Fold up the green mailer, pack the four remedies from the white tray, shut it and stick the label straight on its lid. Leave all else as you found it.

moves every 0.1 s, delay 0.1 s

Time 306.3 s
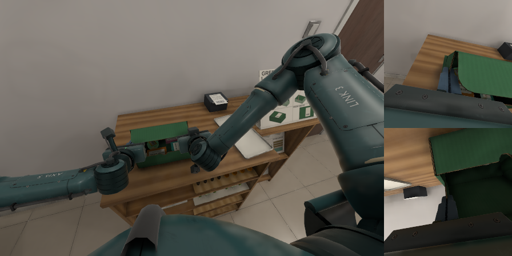C542 R499593352477543587403502474002e564521325 L445594338479543588597502522011e387559265 E485542

R501502501
L501500500499500500506
L502500496
L502498491500500500505
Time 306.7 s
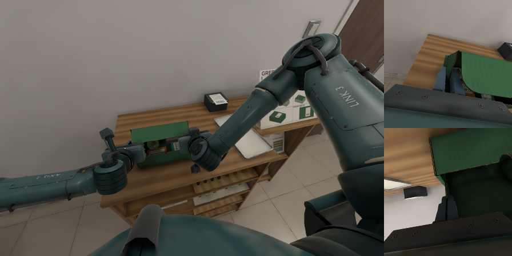C542 R499593352477543587403502474002e564521325 L445594338479544587597502522018e387559265 E485542

L502496484499501500500
L502495480498502500500
L501496485497502501500
L498499494496504501500
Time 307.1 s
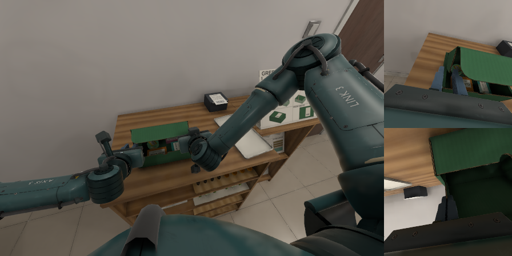C542 R499593352477543587403502474002e564521325 L446593331481545587598502521020e385559263 E485542

L491499497490509503500
L484498496484515505504
L482496495482517505500
L484496496484516503500
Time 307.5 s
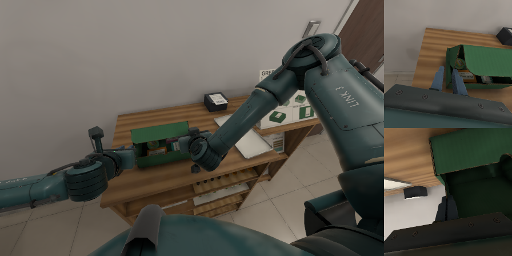C542 R499593352477543587403502474002e564521325 L441592329491560580599510504024e377549253 E485542

L490496498489511502500
L495496500493507502504e496486494
L499492502493508503500e499484500
L500486505490512504507
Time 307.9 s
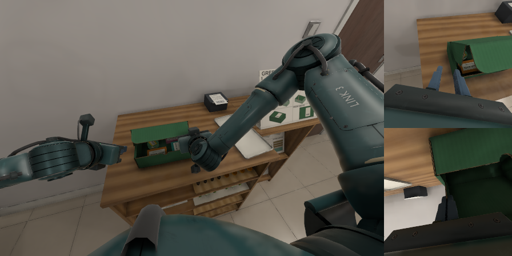C542 R499593352477543587403502474002e564521325 L438590328500570571599512488028e375544249 E485542

L502477508486517505500
L503472510483521506506
L504468511482523506500
L505469509482522506503
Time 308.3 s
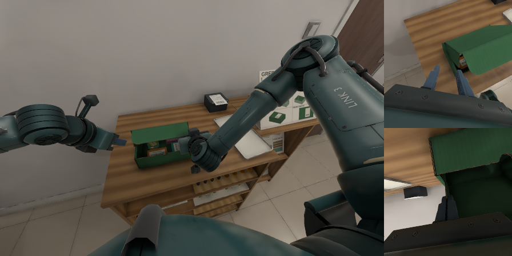C542 R499594352477543587403502474002e564521325 L438581331511585551590514458041e377532254 E485542

L505475507486518505500
L505483505490514504500
L506490505492511503500
L511495506493510501505
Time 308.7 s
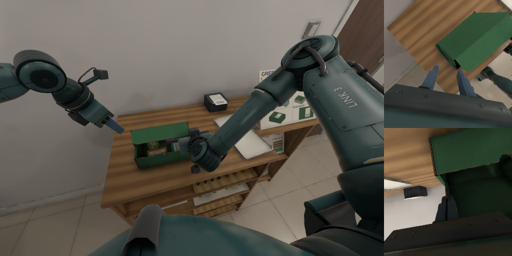C542 R499594352477543587403502474002e564521325 L440571334515594530575509435044e383526263 E485542

L525501509491515500500
L539505514487521500503
L547506517486524500500e548500546
L547506516486524500503e554500542
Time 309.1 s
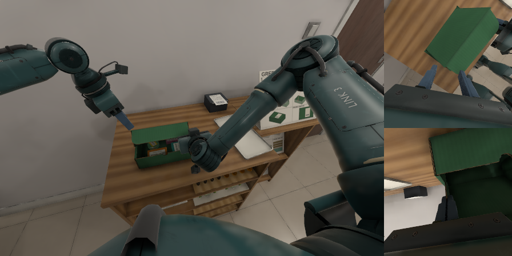C541 R499594352477543587403502474002e564521325 L450571338519597513560499420052e392527274 E485542

L543505515487523499500
L540507514488520499500
L540517509492514500500
L537525505497507500500
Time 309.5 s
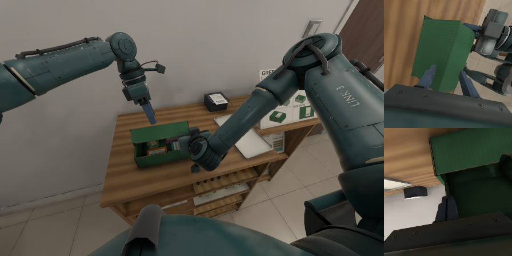C542 R499593352477543587403502474002e564520325 L472573345520597483527478406055e422529293 E485542

L523523502
R501502501499501500515 L510516500
R501502500499501500510 L502508499500500500500
R500500500
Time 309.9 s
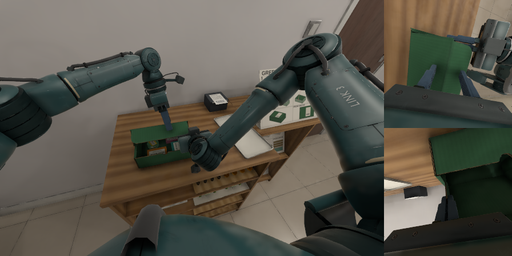C542 R499593352477543587403502474007e564521325 L480581345519596481524477406055e426532294 E485542

hold
R500499499499500500506
R501499496
R502499492500500500504
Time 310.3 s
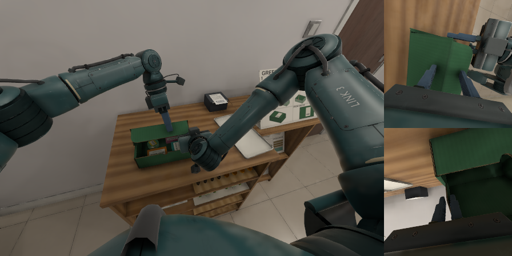C542 R499593351478544587403501475016e564521325 L480581345519596481523477406056e426532294 E485542

R505497485499499499500
R507495480498498498500e503493498 L500502499501500500500
R506495486498498498500e504492498 L500504498504500501500
R505498495498497498500 L500506498507500501500
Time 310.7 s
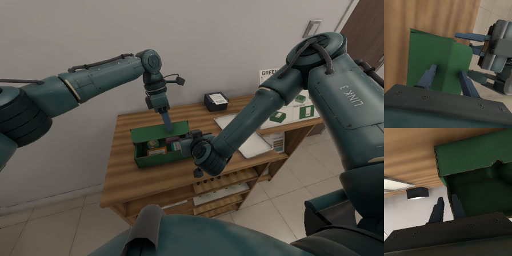C542 R501592345477546586404502473020e566519324 L480582345519597482523478405056e425532294 E485542

R509500501493492494500e530493492 L500505499505500501500
R514499503489486490504e553491485 Le497497499
R518497504487483488500e561491478
R518497504487483489500e554492476
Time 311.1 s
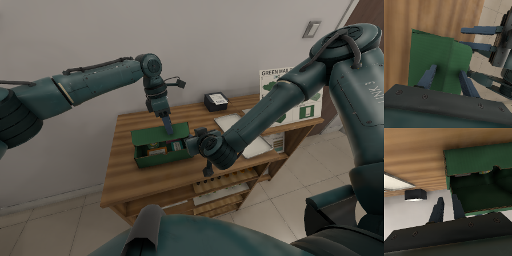C542 R506591345471558576409509458024e584515319 L480584344517598488524484404056e422532293 E485542

R511497503491488493500e534497482
R504499504495492496500e518502491
R500502509497490497500e513506494
R499504517498486498493e516509493
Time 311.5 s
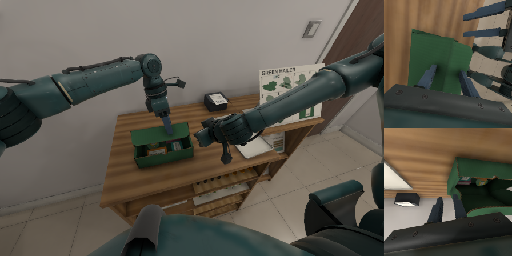C542 R510590347466569564418512444024e594515314 L480583344518598488524484404056e423532293 E485542

R497507527499480499500e518513493
R495508533500476500488e512512496
R496506529502479500500e503506500
R497504519502486500500e497500502
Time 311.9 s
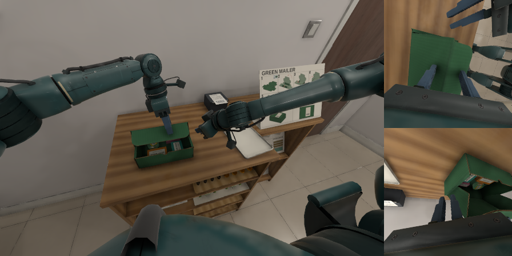C542 R509593359450571549440512421012e600520312 L480583344517598488524484404056e423532293 E485542

R497504514501489500500e494495503
R498503513500490500500e487487504
R499504512500490499500e481480505
R499503513501491499496e479481505
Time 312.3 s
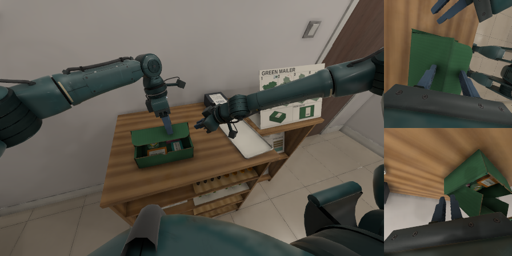C542 R508595365442571541454513412012e594515313 L480583344517598488524484404056e423532293 E485542

R500502515501493500500e487494505
R499501513501494500500e499508504
R497502509501493500500e509522503
R497503508500493500500e513531502
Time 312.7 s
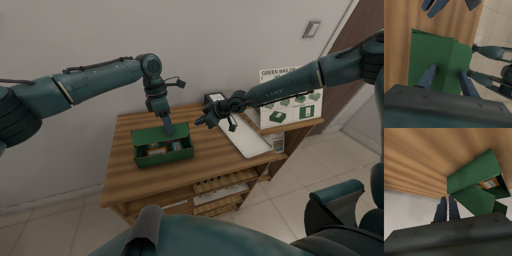C542 R507596370438571534464514408007e593517315 L480584344518598488524484404056e423532293 E485542

R499503509500493500500e512531501
R499502509501493500500e506525502
R499502508501493500500e503521502
R499502509500494500494
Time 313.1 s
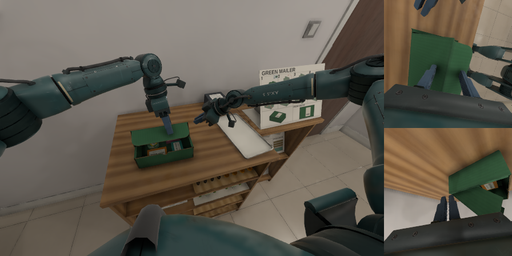C542 R506597373435571529473514405007e595526316 L480583344517598488524484404056e423532293 E485542

R498504516500489499500
R496507527501481499500
R496508528501479500500
R496505518501485500500
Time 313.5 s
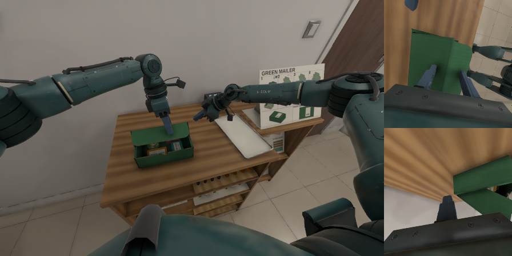C542 R506599381432571517491515402000e592538319 L480583344517598488524484404056e423532293 E485542

R492504509502490500500
R484506505502490502500
R473511502503488503500
R461514498505487505500
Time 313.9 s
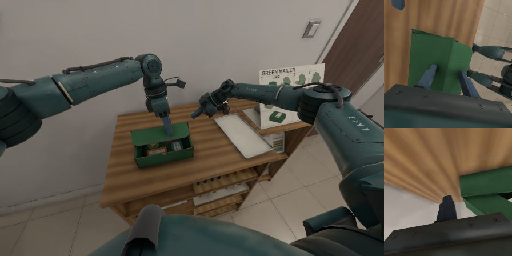C542 R500602386428569503512517402000e577547324 L480583344517598488524484404056e423532293 E485542

R462513496504489505500
R479507497502494503500
hold
hold
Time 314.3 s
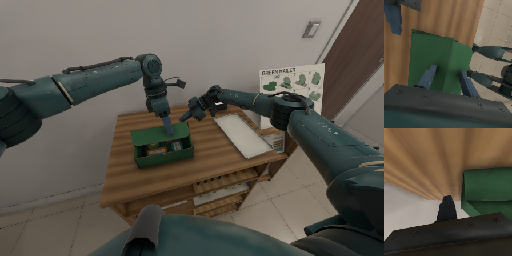C542 R488606385424565496524522405000e568552325 L481583344518598488524484404056e423532293 E485542

hold
R495503497
R490505493
R488506491500499500500
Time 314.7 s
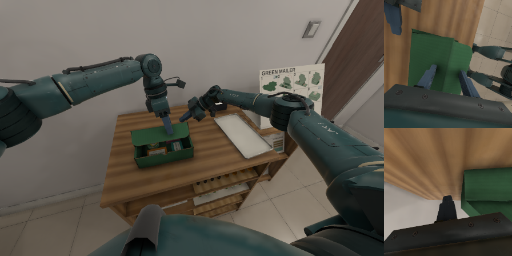C542 R488606384424565496524522405000e568552325 L480583344517598488524484404056e423532293 E485542

R489505491 L500501500502500500500
R490504489 L501504500507499502500
R493503489 L501507500513499504500
R496501493 L502509501516499504500
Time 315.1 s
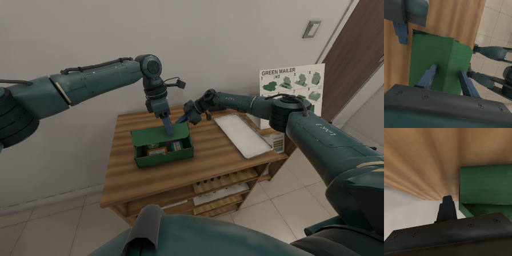C542 R483609380424565496525522406000e568553325 L481584344516598492524489404056e421531293 E485542

L502509501517499504500
R500500501 L501509501517499504500
L500509500517500504500
L499508501516500504500e493493496
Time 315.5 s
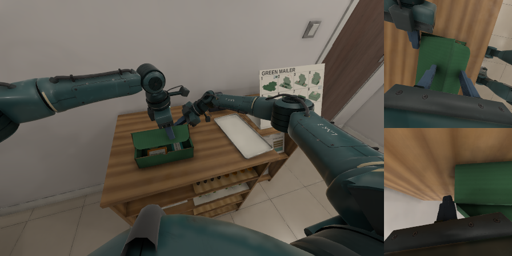C542 R482609379424565496525522406000e569553325 L481588345509597521525518405056e414529290 E485542

L499508503514500504500e496493497
L499508504508500502500
L499508504
L499508504
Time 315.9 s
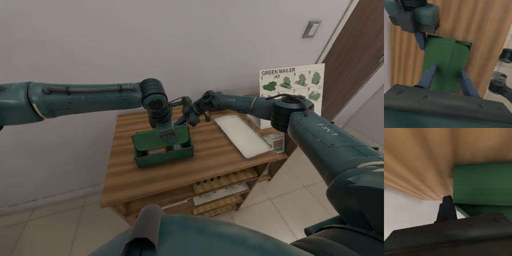C542 R482609379424565496525522406000e569553325 L481590346505593536524534409056e413528289 E485542

L499507504
L499509502
L500512500
L500513498
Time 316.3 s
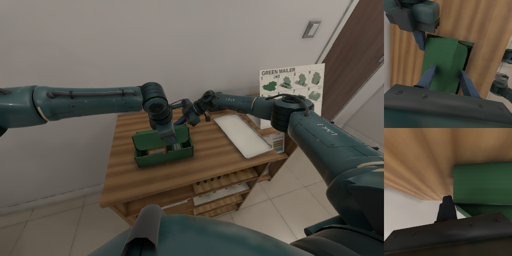C542 R482609379424565496525522406000e569553325 L481593347505593536524534409057e414530290 E485542

L500513497
L500512497
L500510497
L501511496497500500500
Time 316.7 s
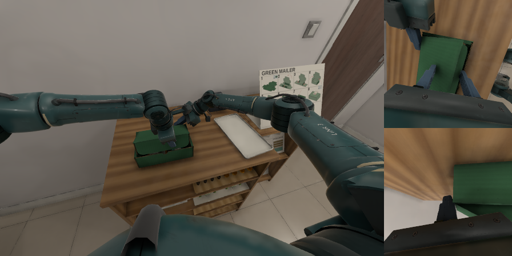C542 R482609379424565496525522406000e569553325 L481597346505593537524535409057e414531290 E485542

L501512495496500499500
L501510496496500499500
hold
hold
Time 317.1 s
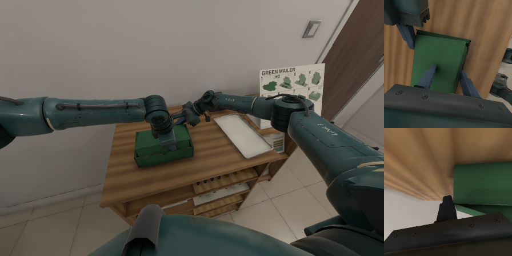C542 R482609378424565496525522406000e569553325 L482601344506594534524532408056e414533290 E485542

hold
L501504495499500500512
L502506492499500500520
L502507491
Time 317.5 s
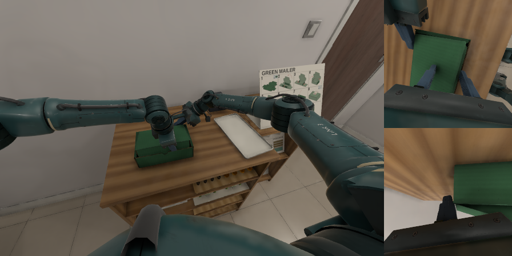C542 R482609378424565496525522406000e569553325 L482601343506594534524532408063e414534290 E485542

L501508493
L501511495
L501512496
L501511497
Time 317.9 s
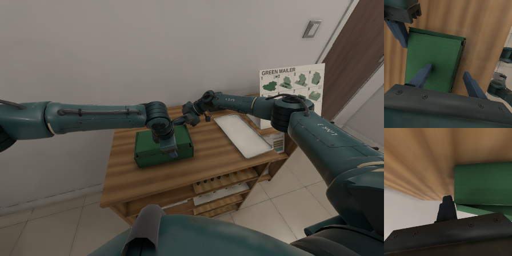C542 R482609378424565496525522406000e569553325 L482605341506594534524532408077e413535290 E485542

L500511498
L500510498
L500508498e502502501
Le502500501
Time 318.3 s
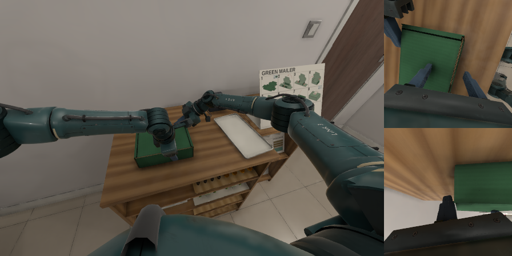C542 R482609379424565496525522406000e569553325 L482608340506594534524532408076e414537290 E485542

hold
hold
hold
L500497499
R503498502 L500489499
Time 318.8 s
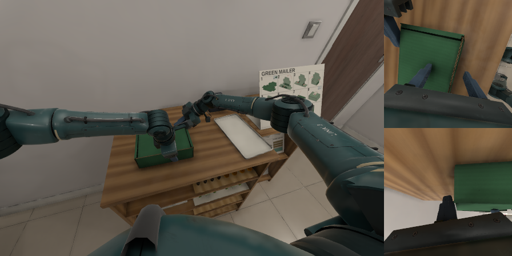C542 R482610379424565496525522406000e569553325 L482609340506594534524532408076e414537290 E485542

R515488509 L500476499
R529477518502501499514 L498468499499500499485
R539476522507503496507e523479498 L483474504498500494500
R543483523511506493506e529477496 L468486510496501489475
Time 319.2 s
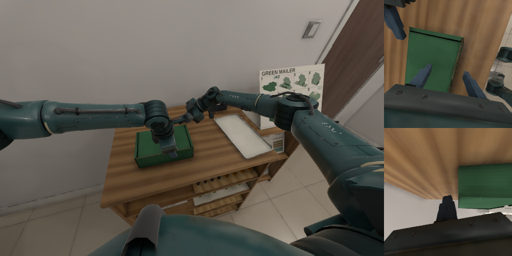C542 R490603384425566498524525406008e574548325 L481599340507594533524530408066e409533288 E485542

R546488524516509491500 L459493514495502486500e462507476
R547490524519510489504 L459493514495502486478
R549489525520511488500 L458491514496502486500
R549490525520511488504 L458493513496502485478
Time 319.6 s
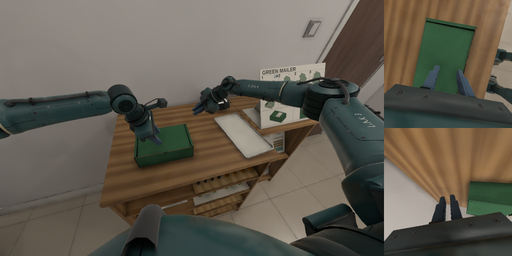C542 R508597393435573521517541411012e586540322 L466594344524593526526520406037e397534280 E485542

R548490525520510488500 L458493514496502486500
R549490525520510488504 L458493514496502487478
R548490523520510488500e514481490 L460492513496502487500
R545490521519510489503e513489491 L462493512496502487500
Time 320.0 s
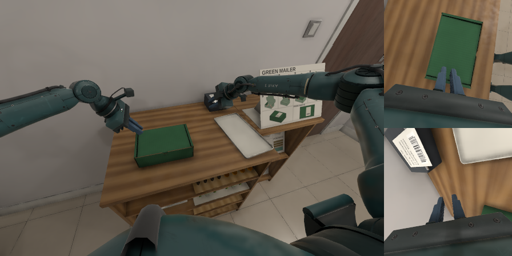C542 R532592405457571556513566426020e597529315 L446591350547587518526506404002e389542271 E485542

R539491520517509491500e513502492 L475495508497501491500
R533495519514507492500e511512494 L491499503
R524499515510505494500
R512503510506503496500
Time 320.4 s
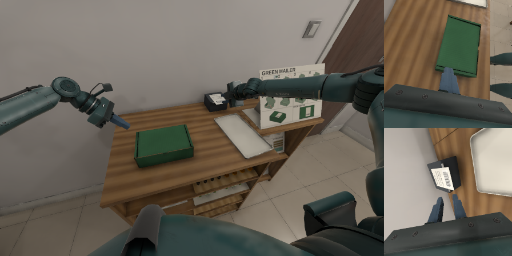C542 R546590412472561574515579441023e601531313 L437590353556581514525500403000e389544271 E485542

R503514511
R499525514501501499500
R499522511
hold
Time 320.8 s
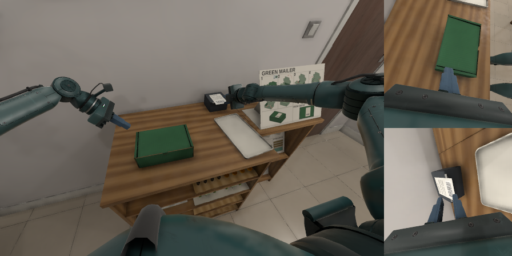C542 R549597418477558578516582444023e597537316 L437590353556582515525500403000e389544271 E485542

R500500500
hold
R500501501
R499504504
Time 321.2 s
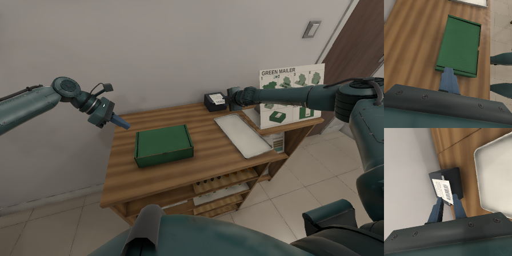C542 R549598419477558579516582445023e597537316 L437590353556582515525500403000e389544272 E485542

R498508508
R497510511500501500500
R496510512
R496510512500501500500
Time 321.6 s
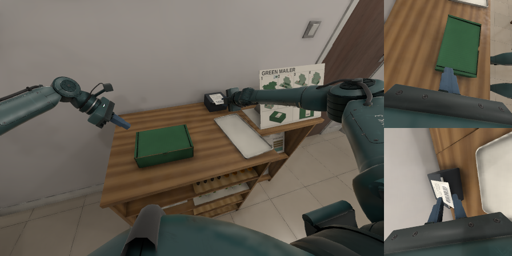C542 R548601422478558579515582444023e592540319 L437590353556582515525500403000e389544271 E485542

R497508512501501500491
R498504508
R499497504500500500487
R500492504
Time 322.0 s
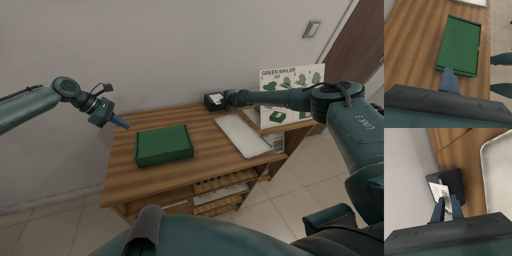C542 R547604426479557579515582445010e588541321 L437590353556582515525500403000e389544272 E485542

R499492504
R499495503500500500495
R499495502
R500498500
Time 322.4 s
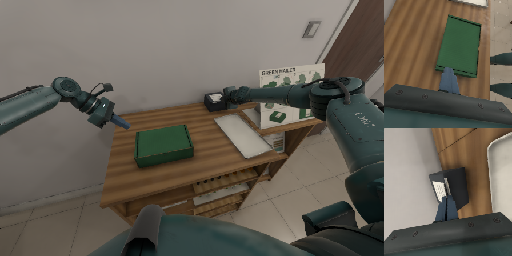C542 R547601427478557579515582445000e586539321 L437590353556582515525500403000e389544272 E485542

hold
hold
R500493503e500499500
R499485505e501498500
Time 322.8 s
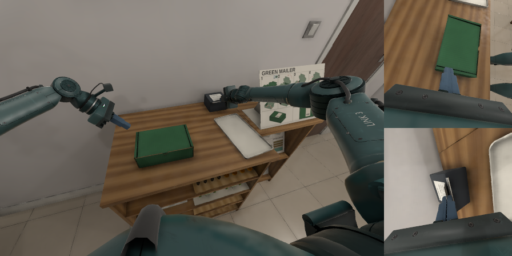C542 R547600428478557579515582445000e586539321 L437590353556582515525500403000e389544272 E485542

R499480507
R498483507
R497482508
R498483509
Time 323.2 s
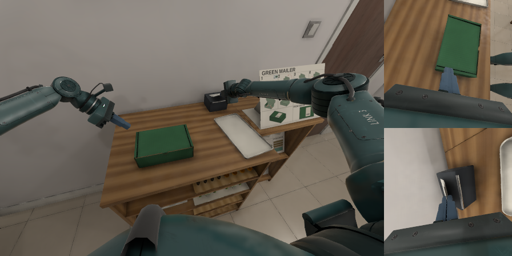C542 R546593430478558579515582444000e586537321 L437590353556582515525500403000e389544271 E485542

R499483509
R498483507
R498482504
R500482501501501499500
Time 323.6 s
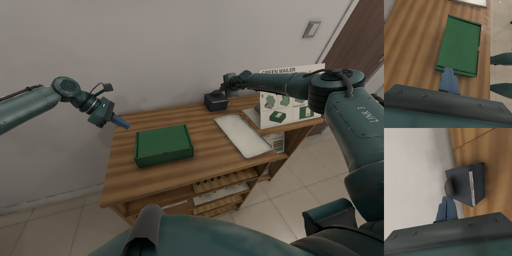C542 R545585433478558579515582444000e584534322 L437590353556582515525500403000e389544272 E485542

R501482498
R503483494500500500500
R506488480
R506493466
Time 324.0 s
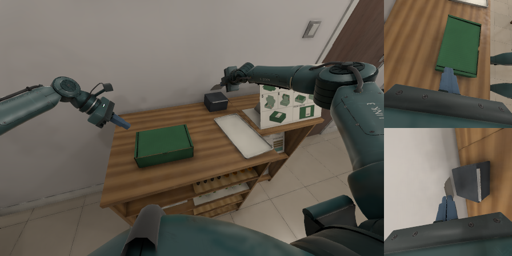C542 R546578431479557579515582445000e589529320 L437590353556582515525500403000e389544271 E485542

R500496463
R491498467
R480500469499500500500
R471500469
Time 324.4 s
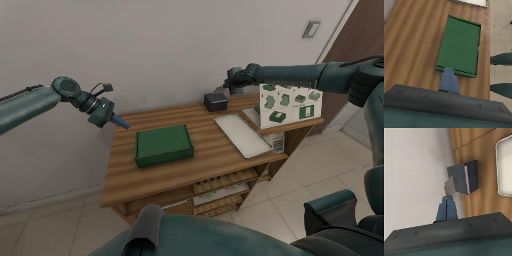C542 R545576417479557579515582445000e599526314 L437590353556582515525500403000e389544272 E485542

R468500470
R467501469e496496502
R467502469
R467501470
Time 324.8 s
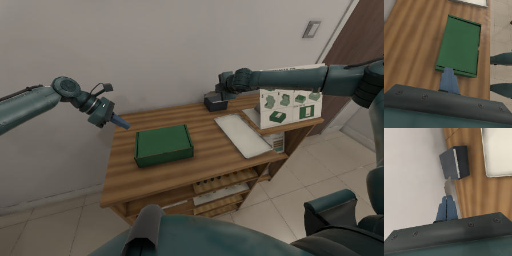C542 R531576403479557579515582445000e598526314 L437590353556582515525500403000e389544272 E485542

R467501470
R468500470
R468501470e485497508
R468501470e481495509
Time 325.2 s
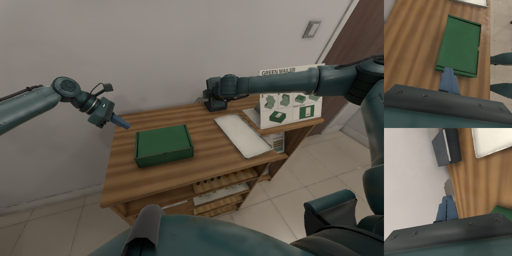C542 R518576392479557579515582445000e595526316 L437590353556582515525500403000e389544272 E485542

R467500470
R468500470
R468501470e473496510
R468501470e469491509
